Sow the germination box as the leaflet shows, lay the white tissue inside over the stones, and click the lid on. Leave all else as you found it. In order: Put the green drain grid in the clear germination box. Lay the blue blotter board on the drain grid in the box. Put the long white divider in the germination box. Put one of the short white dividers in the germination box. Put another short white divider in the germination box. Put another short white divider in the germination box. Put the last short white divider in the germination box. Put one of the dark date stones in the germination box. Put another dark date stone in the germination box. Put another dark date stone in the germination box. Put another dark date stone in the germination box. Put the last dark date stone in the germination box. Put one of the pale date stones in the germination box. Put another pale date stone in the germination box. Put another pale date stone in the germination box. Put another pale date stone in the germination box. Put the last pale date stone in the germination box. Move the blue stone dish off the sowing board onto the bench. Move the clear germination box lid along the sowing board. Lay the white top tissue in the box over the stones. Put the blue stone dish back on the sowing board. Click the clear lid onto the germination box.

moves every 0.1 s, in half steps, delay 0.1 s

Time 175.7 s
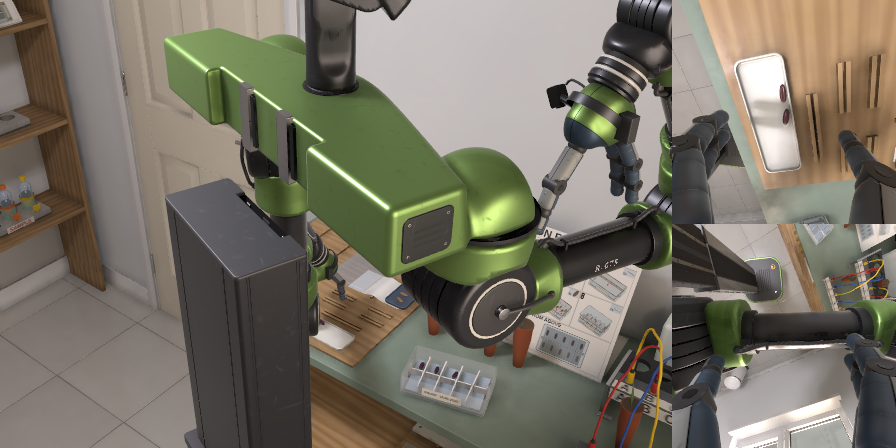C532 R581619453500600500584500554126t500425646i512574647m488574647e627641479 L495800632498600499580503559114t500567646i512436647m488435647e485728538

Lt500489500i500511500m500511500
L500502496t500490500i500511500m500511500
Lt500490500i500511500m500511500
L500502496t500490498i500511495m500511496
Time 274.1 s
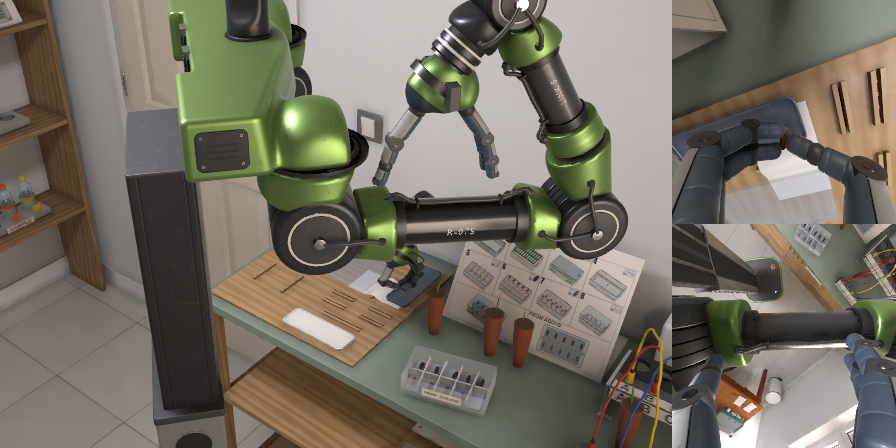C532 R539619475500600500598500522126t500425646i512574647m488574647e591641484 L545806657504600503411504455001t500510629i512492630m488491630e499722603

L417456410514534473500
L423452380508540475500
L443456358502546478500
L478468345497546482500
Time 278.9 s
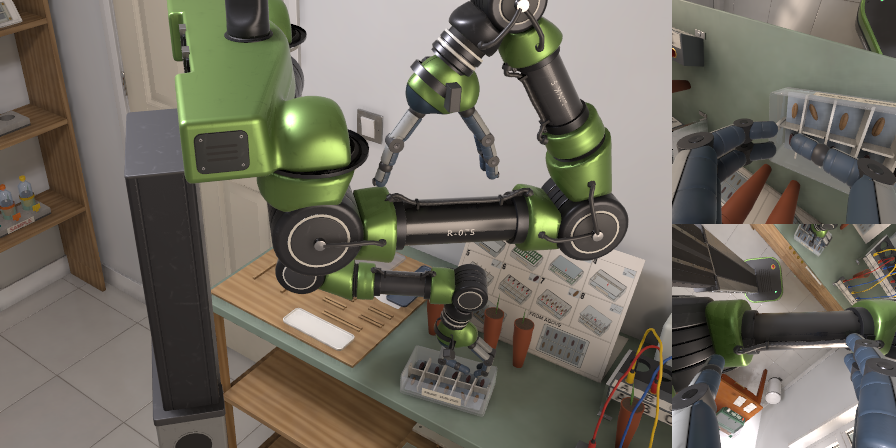C532 R539619475500600500598500522126t500425646i512574647m488574647e591641484 L580794569539591487417541539012t500515630i512486631m488486631e486728576

L474464522514504505500
L485480513
hold
hold
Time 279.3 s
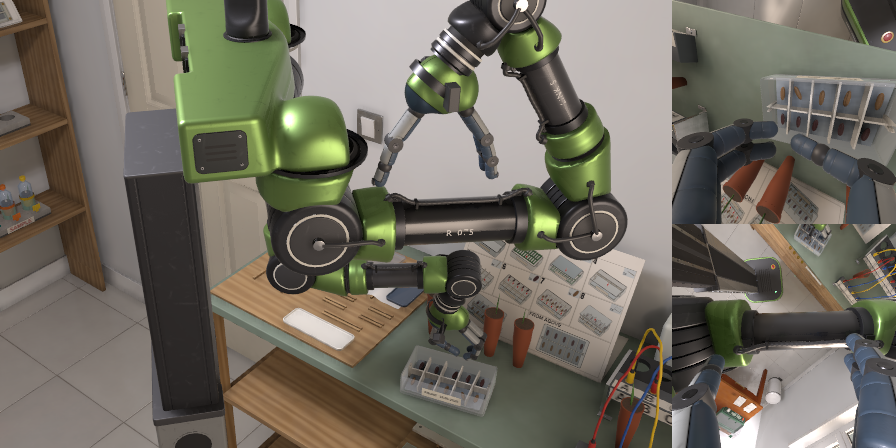C532 R539619475500600500598500522126t500425646i512574647m488574647e591641484 L575787573536593494418535545012t500515630i512486631m488486631e483728577

hold
hold
Lt500501500
Lt500508507i500493506m500493506
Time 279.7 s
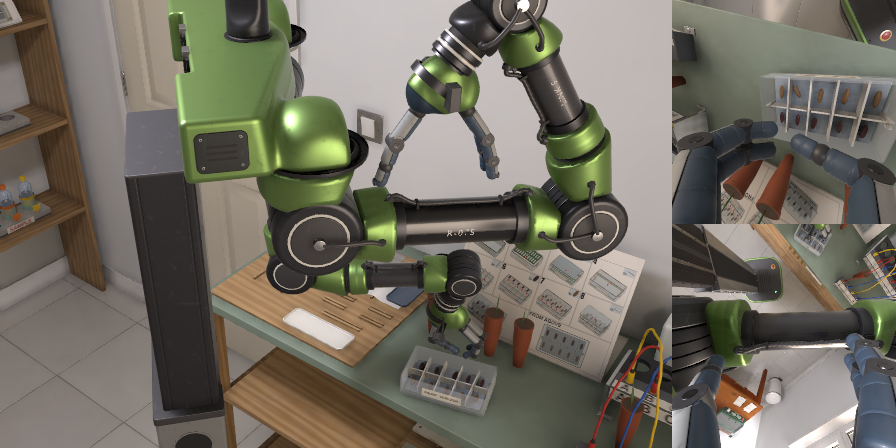C532 R539619475500600500598500522126t500425646i512574647m488574647e591641484 L575787574536593495417534545012t500515630i512486631m488486631e483728577

Lt500526516i500475515m500475515
L498500500t500546517i500459517m500459517
Lt500548510i500452510m500452510
Lt500534502
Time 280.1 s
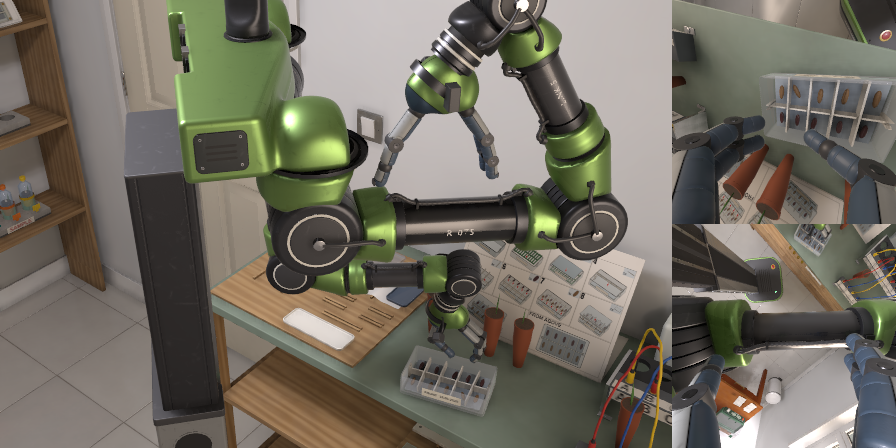C532 R539619475500600500598500522126t500425646i512574647m488574647e591641484 L575787574536593495417534545056t500538644i512465645m488465645e483728577

Lt500520497i500479498m500479498
Lt500509498i500489498m500489498
hold
L494498502t500496499i500503499m500503499
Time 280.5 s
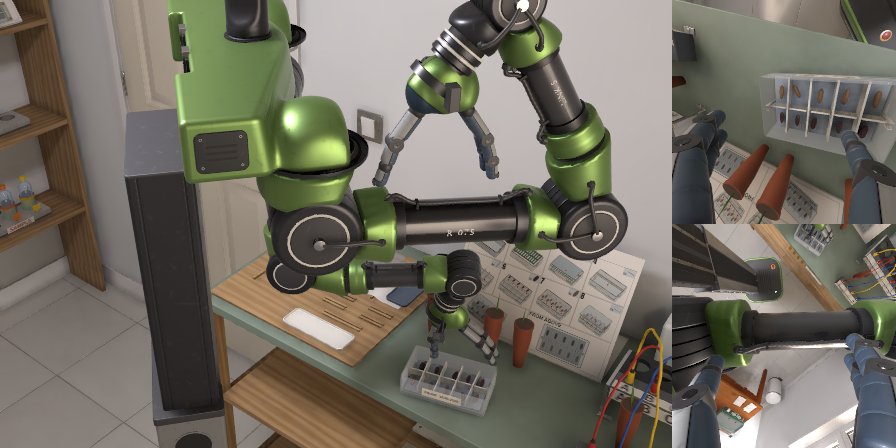C532 R539619475500600500598500522126t500425646i512574647m488574647e591641484 L575787574536593495417534545126t500574646i512427647m488428647e483728577

L483498511496492498500t500488500i500512500m500512500
L466498527492480497500t500488500
L440498551485462493500t500488500i500511500m500511500
L417496573479446490500t500489500i500511500m500511500
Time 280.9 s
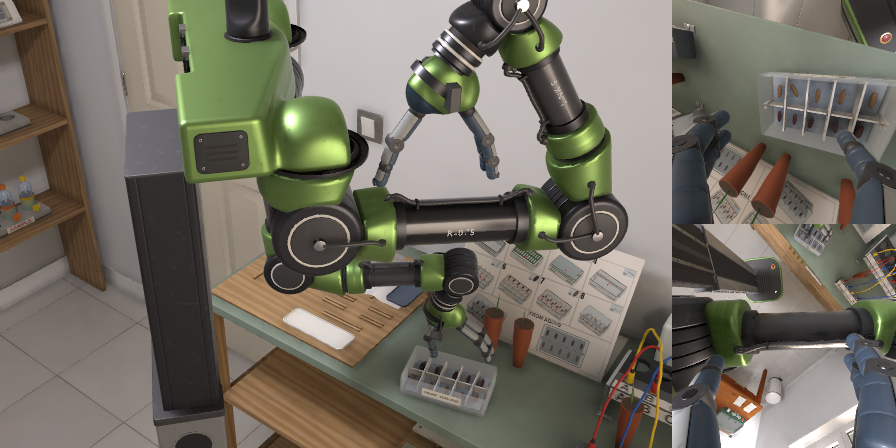C532 R539619475500600500598500522126t500425646i512574647m488574647e591641484 L572787576537593495415536539109t500564646i512438647m488438647e478728577

L395494590475430488500t500489500i500511500m500511500
L383494599475420488500t500493500i500505500m500505500
L378494604477412490500i500502500m500502500
L378494606479410490500t500498500i500502500m500502500
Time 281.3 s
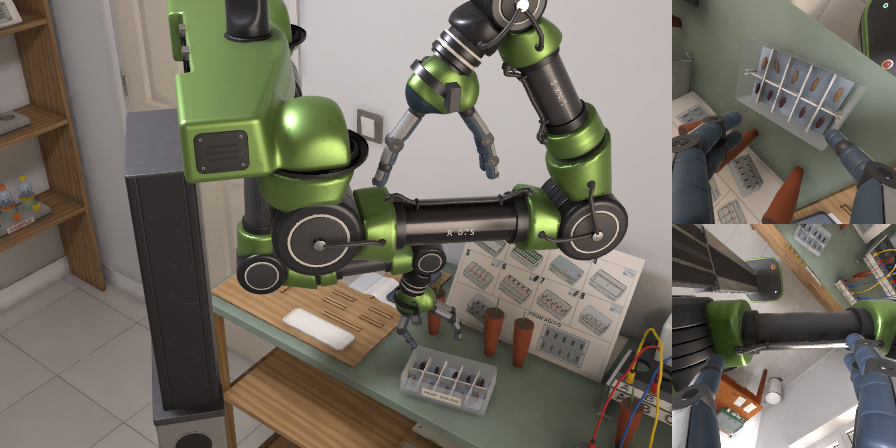C532 R539619475500600500598500522126t500425646i512574647m488574647e591641484 L555786591545589498411545498088t500552646i512448647m488448647e459727574

L380494606481406491500i500501500m500501500
L386496607483402493500t500497500i500502500m500502500
L402500612484398495500t500500499i500499500m500499500
L423504616482392497500t500497500i500502500m500502500
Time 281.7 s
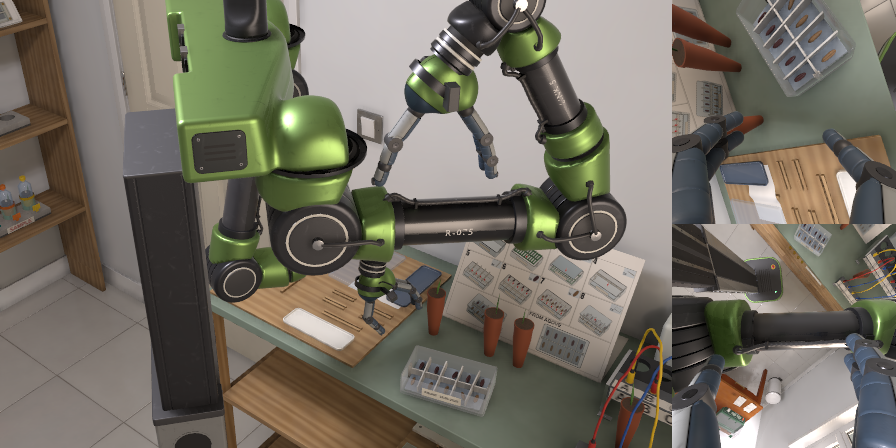C532 R539619475500600500598500522126t500425646i512574647m488574647e591641484 L538785607547588510424546454085t500551646i512449647m488449647e452725564

L455510622476390500500t500499500i500503500m500503500
L486514625468390504500t500497500i500502500m500502500
L520520629457394511500t500496500i500502500m500502500
L548524631447400516500t500498500
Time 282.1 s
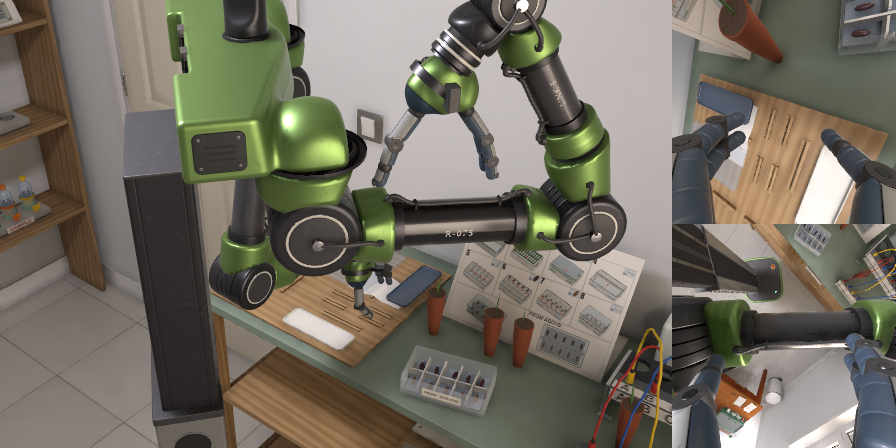C532 R539619474500600500598500522126t500425646i512574647m488574647e591641484 L529787627536590525467537413081t500549645i512451647m488451647e461726561

L568528629442412525500t500501500
L580528624442424531500
L588528622454424526500
L591526619471414518500
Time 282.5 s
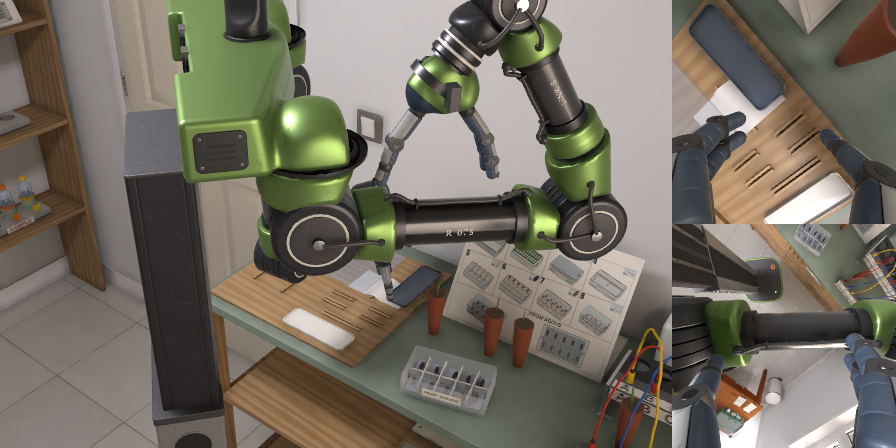C532 R539619475500600500598500522126t500425646i512574647m488574647e591641484 L540793650512599505520503402080t500548645i512451647m488452647e486726596

L589526613487410513500
L582526604497412510500
L567522583501428508500
L549516560502446506500
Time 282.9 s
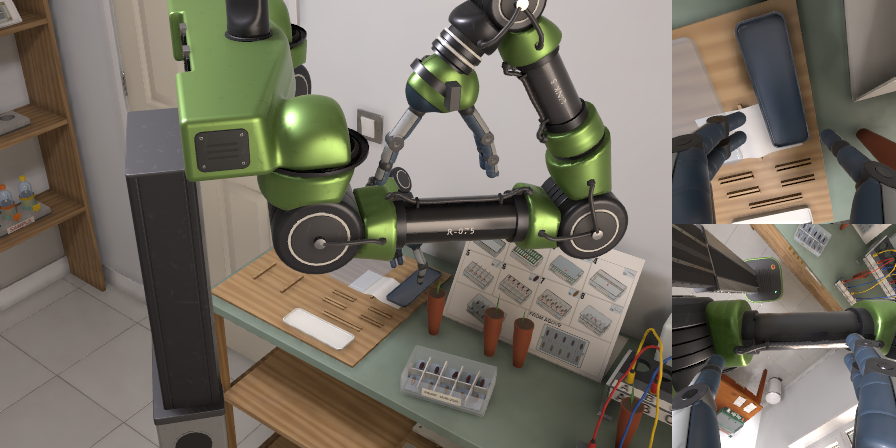C532 R539619475500600500598500522126t500425646i512574647m488574647e591641484 L553797667503600499560497420080t500549645i512451647m488452647e496719611

L529510536502468504500
hold
L502502504502494500500
hold
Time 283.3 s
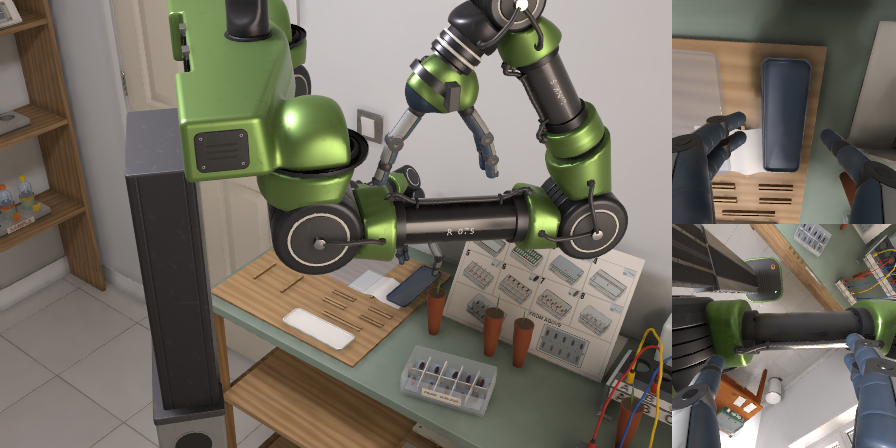C532 R539619475500600500598500522126t500425646i512574647m488574647e591641484 L560799676499600499578500437080t500549645i512451647m488452647e501714619

hold
hold
hold
hold
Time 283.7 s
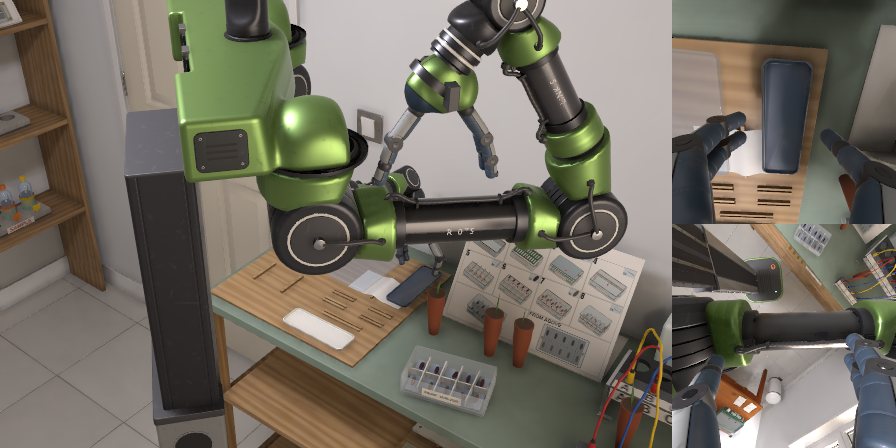C532 R539619475500600500598500522126t500425646i512574647m488574647e591641484 L560800676500600500578500438080t500549645i512451647m488452647e501714619

L500498496
hold
L498496496
hold
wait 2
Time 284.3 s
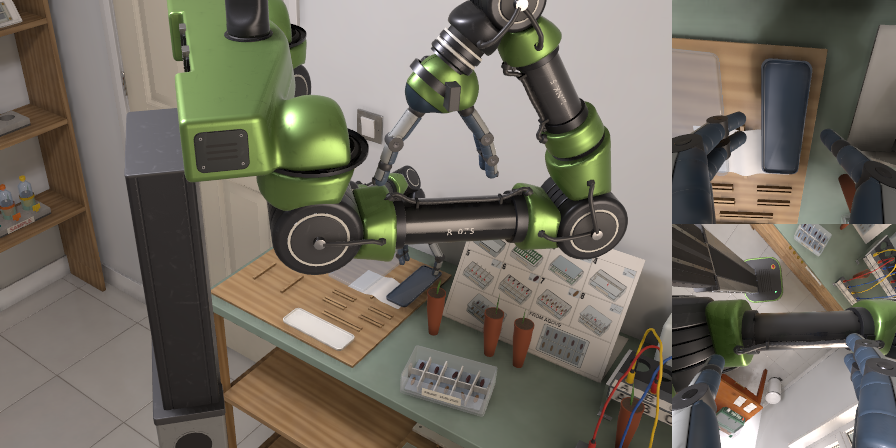C532 R539619475500600500598500522126t500425646i512574647m488574647e591641484 L560799676500600500578500437080t500549645i512451647m488452647e501715619

L498514496
L498530496502498500500
L496548496502496500500
L496556496
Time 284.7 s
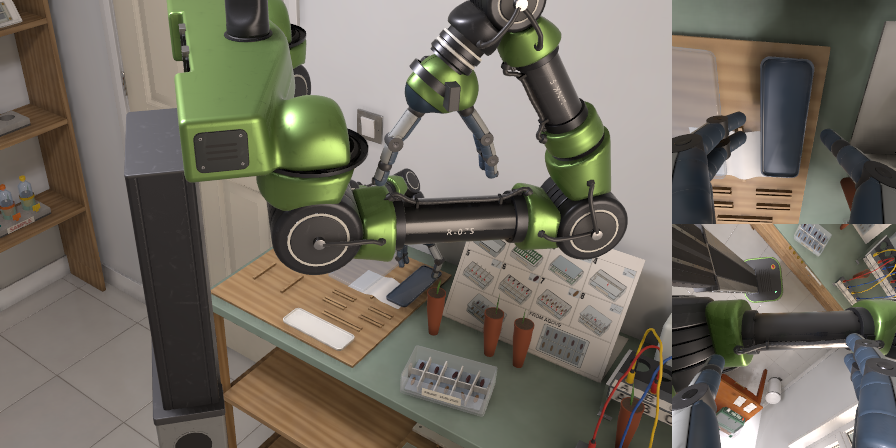C532 R539619475500600500598500522126t500425646i512574647m488574647e591641484 L559804675500600500579500438080t500549645i512451647m488452647e502714620

L496552498500496500500
L496542496
L498524498
hold
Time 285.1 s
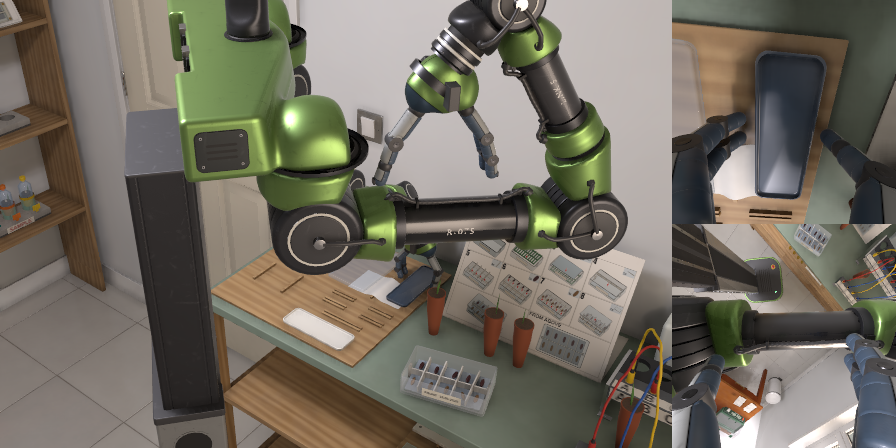C532 R539619475500600500598500522126t500425646i512574647m488574647e591641484 L559811675499600500580500439080t500549645i512451647m488452647e504711624

hold
hold
L496500496500500498500i500501500
hold
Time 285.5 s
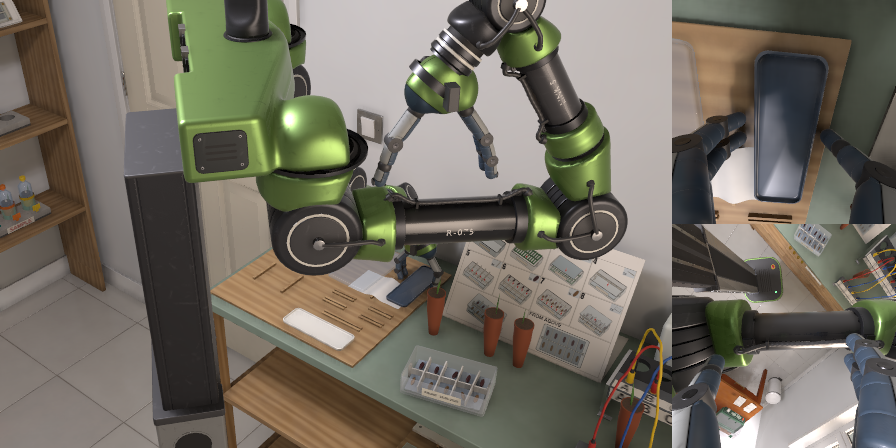C532 R539619475500600500598500522126t500425646i512574647m488574647e591641484 L559812676499600501580501440080t500549645i512451647m488452647e505709625

hold
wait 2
Lt500491500i500509500m500508500
Lt500488500i500512500m500512500
Li500512500
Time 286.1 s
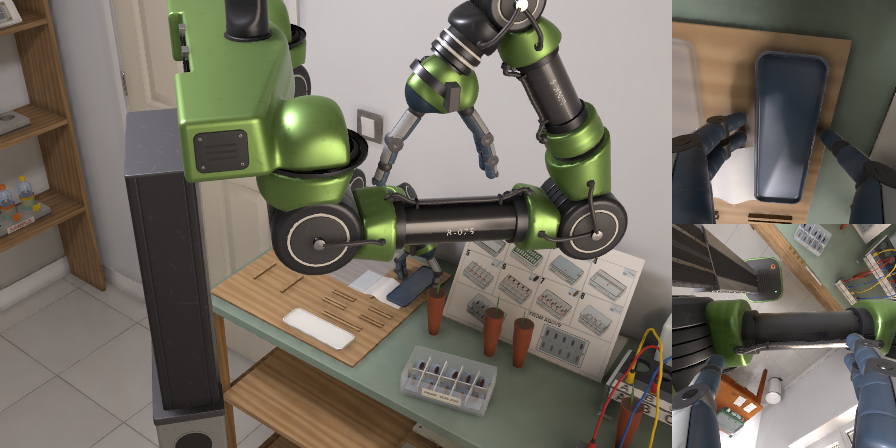C532 R539619475500600500598500522126t500425646i512574647m488574647e591641484 L559812676500600501580501440078t500548645i512453647m488452647e505710624

Lt500497500i500502500m500502500
Lt500494499i500504500m500503500
L498502494t500487498i500509499m500507499
Lt500486498i500510499m500509499
Lt500484497i500515498m500513498
L498496496m500514498
L498484496
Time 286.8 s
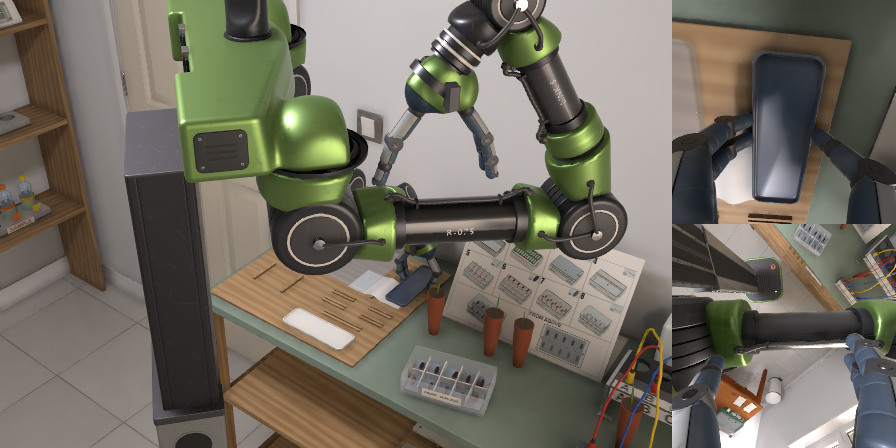C532 R539619475500600500598500522126t500425646i512574647m488574647e591641484 L559811676500600501580501440061t500538645i512460647m488460646e505710624

L493468492498496500500i500515498m500513499
L483448489500486500500
L462446477500464500500
L435460463500438500500
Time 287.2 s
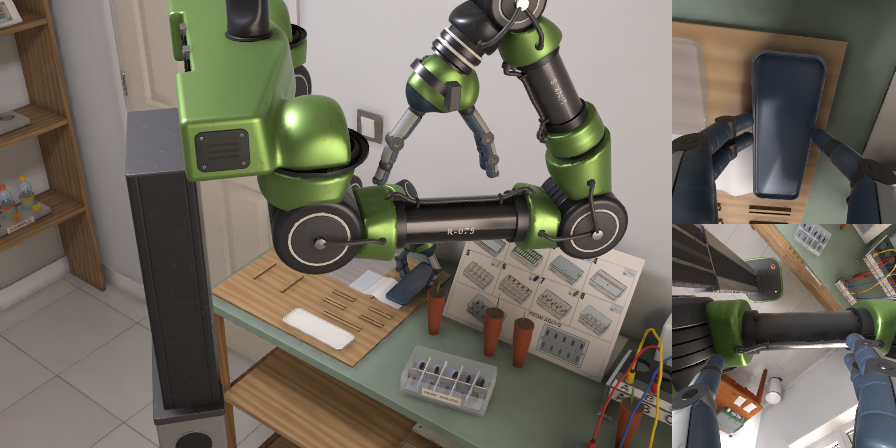C532 R539619476500600500598500522126t500425646i512574647m488574647e591641484 L559808675500600500581500442060t500538645i512460646m488460646e501714620

L416478452500418500500
L406492447500406500500
L404496445500402500500
L404500445500402500500
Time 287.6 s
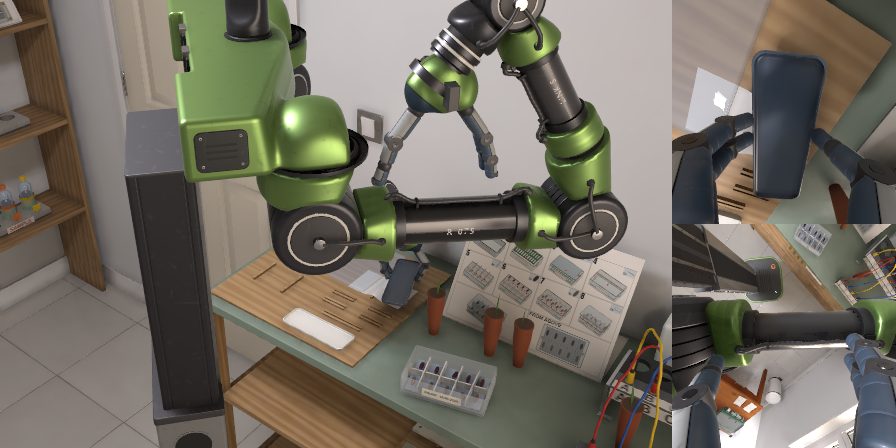C532 R539619475500600500598500522126t500425646i512574647m488574647e591641484 L547803669499600500598501478060t500538645i512460646m488460647e487725601

L404500445500402500500
L404500445502402500500
L406498447502404500500
L408498449502408502500
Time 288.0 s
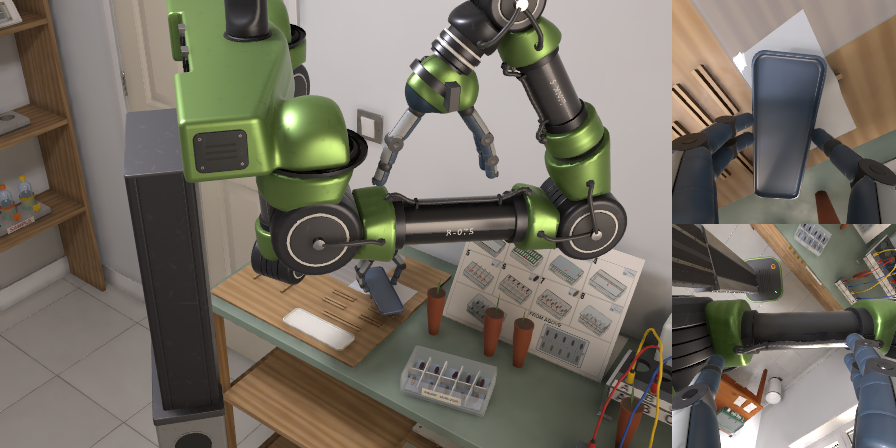C532 R539619475500600500598500522126t500425646i512574647m488574647e591641484 L531803660500600499594501534060t500538645i512460646m488460647e475728580

L418498456502420500500
L437500465500436500500
L458500477500458500500
L477500488500478502500
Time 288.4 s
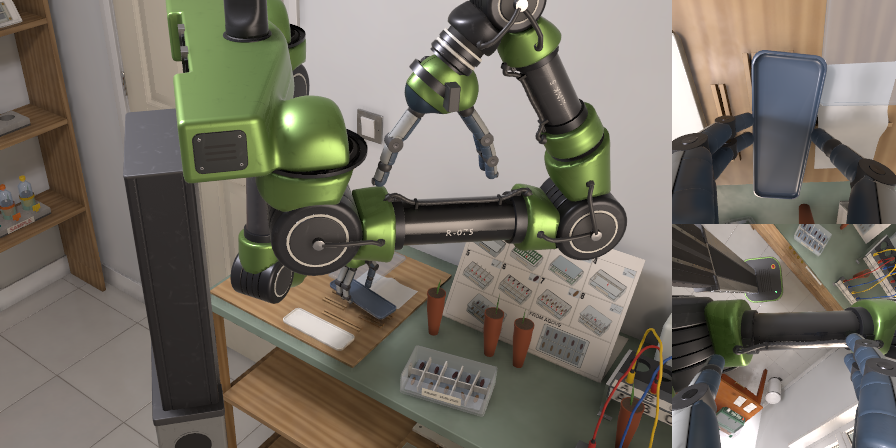C532 R539619475500600500598500522126t500425646i512574647m488574647e591641484 L517803652500600500568500574060t500538645i512460646m488460647e468727565

hold
hold
hold
hold
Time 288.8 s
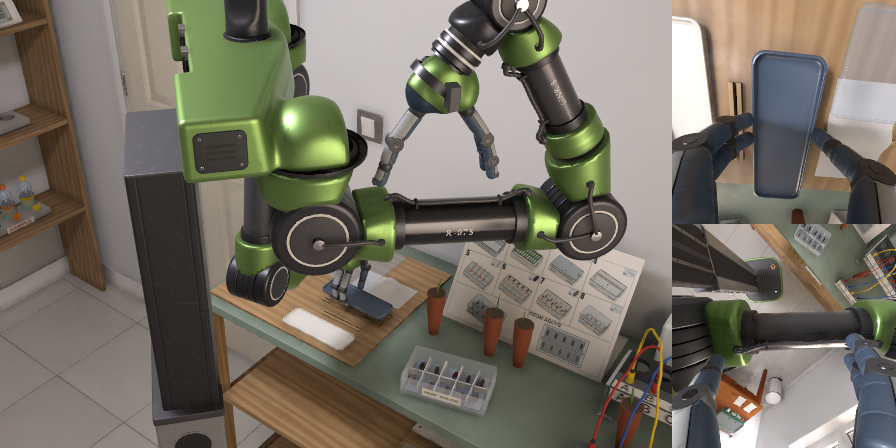C532 R539619475500600500598500522126t500425646i512574647m488574647e591641484 L515804651499600500560501580060t500538645i512460646m488460647e466727562

L500514500498500496500
L502528500496500494500
L502538502496498494500
L500534502
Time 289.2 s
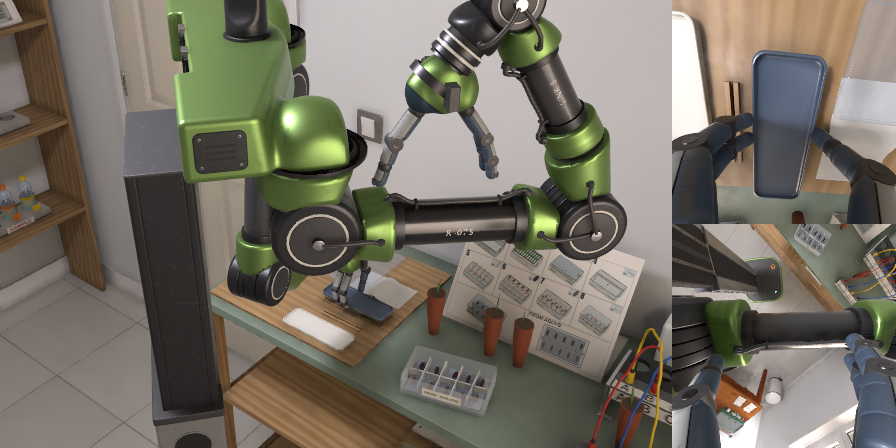C532 R539619475500600500598500522126t500425646i512574647m488574647e591641484 L515807651501600498560501580060t500538645i512460646m488460647e467727564

L498524502498500496500
L498510500500500498500
hold
hold
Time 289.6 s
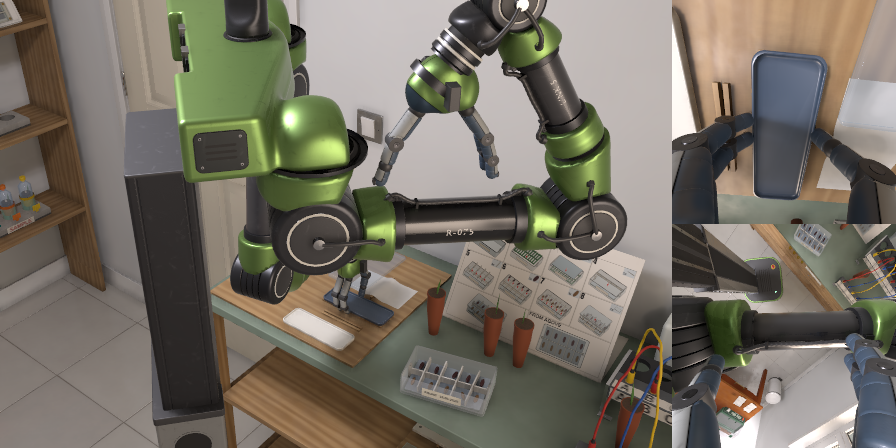C532 R539619475500600500598500522126t500425646i512574647m488574647e591641484 L515810651502600497560501580060t500538645i512460646m488460647e468727565

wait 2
L498502498t500492499i500507499m500507499
Lt500499500i500500501m500500501
Lt500501500i500498500m500498500
Lt500502500i500497500m500497500
Lt500503500i500496500m500496500
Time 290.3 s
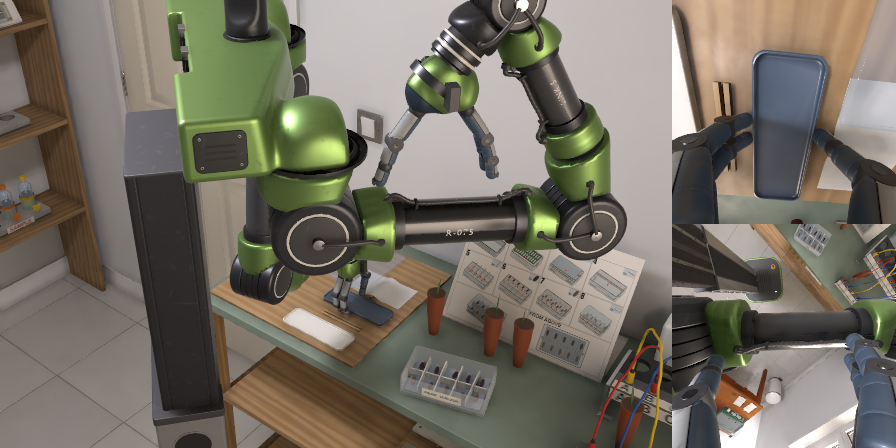C532 R539619475500600500598500522126t500425646i512574647m488574647e591641484 L515810651502600498560501580064t500540645i512459647m488459647e468727564

Lt500508500i500493500m500493500
Lt500508500i500495500m500495500
Li500497500
Lt500502501
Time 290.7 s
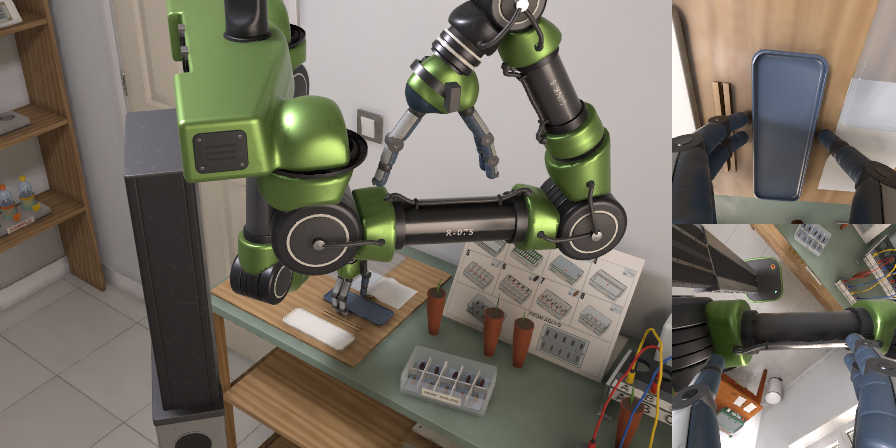C532 R539619475500600500598500522126t500425646i512574647m488574647e591641484 L515811651502600497560501580077t500547645i512453647m488453647e468727564

hold
L498486500
L498462500
L498440500
L498428500
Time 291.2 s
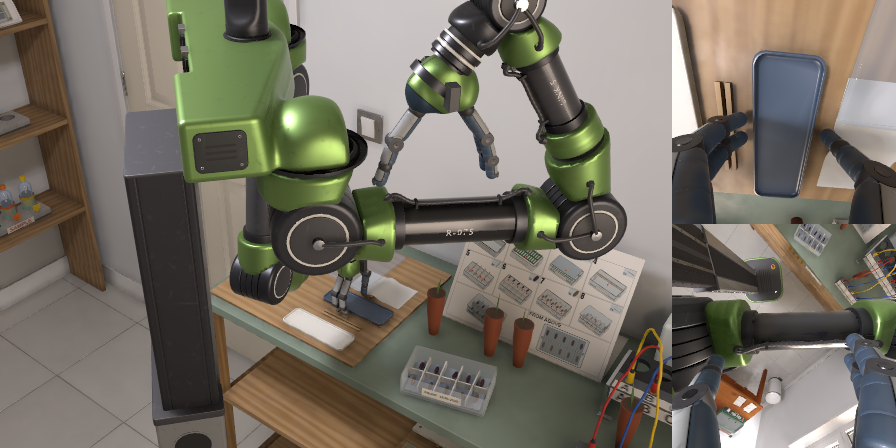C532 R539619475500600500598500522126t500425646i512574647m488574647e591641484 L515809651502600498560501580078t500548646i512453647m488453647e468727564

L498438500
L498460498
hold
hold
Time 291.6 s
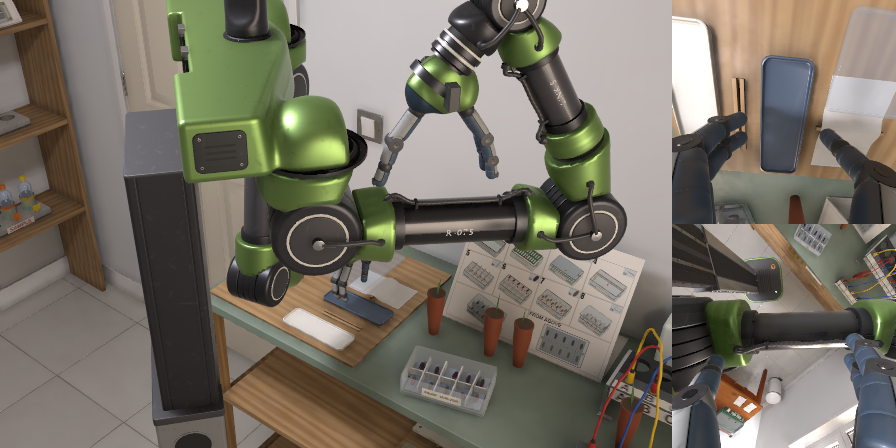C532 R539619475500600500598500522126t500425646i512574647m488574647e591641484 L515798651502600498560500580078t500548646i512453647m488453647e467727562

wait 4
L498500500
hold
L498500502
hold
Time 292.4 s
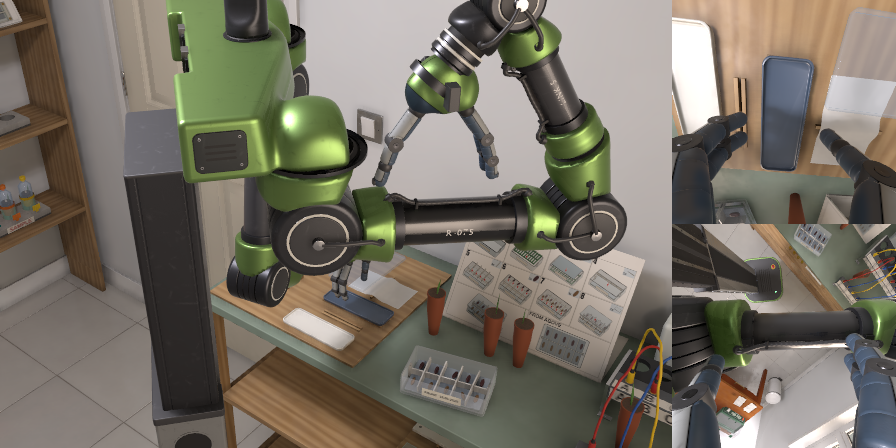C532 R539619475500600500598500522126t500425646i512574647m488574647e591641484 L515798651502600497560501580078t500548646i512453647m488453647e467727562

hold
hold
L500498506500522500500t500505500i500495500m500495500
L503498514500546498500t500513500i500487500m500487500
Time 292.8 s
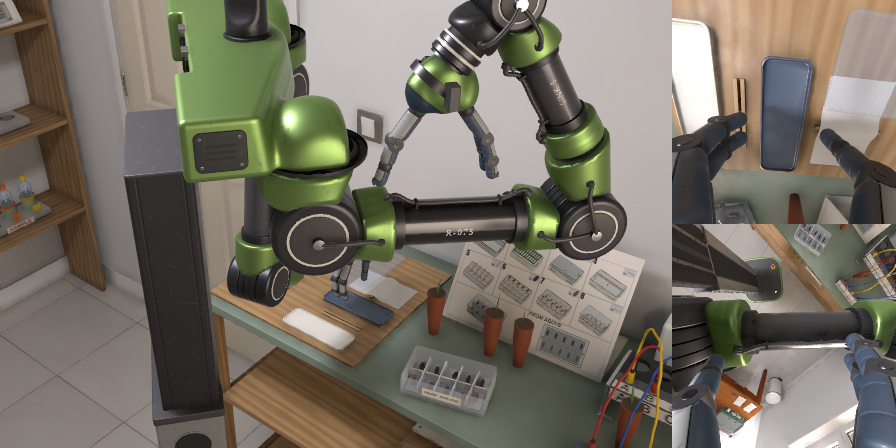C532 R539619475500600500598500522126t500425646i512574647m488574647e591641484 L515798652502600497562501579079t500549646i512452647m488452647e467727562

L506498524502574498500t500521500i500479500m500479500
L508496531502592498500t500522500i500478500m500478500
L511496537504604496500
L511494539504608496500t500508499m500493499
